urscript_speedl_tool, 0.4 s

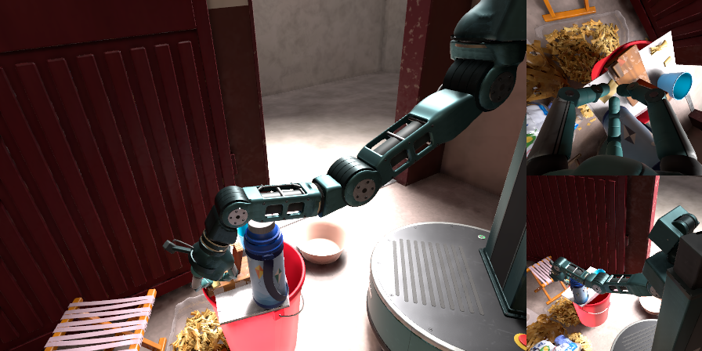R -170 552 556, -14 90 42, 68 -22 70, 13, tips 0 -17 151, 11 7 150, -12 7 151. Camera 979, -4 46 89, 100 9 0

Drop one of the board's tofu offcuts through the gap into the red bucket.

speedl(in_tool([0.143, 0.168, -0.009, 0.15, -0.30, 0.05]), a=5)
rq_move(234)
set_thumb([0.000, 0.000, 0.000])
set_index([0.000, 0.000, 0.000])
set_middle([0.000, 0.000, 0.000])
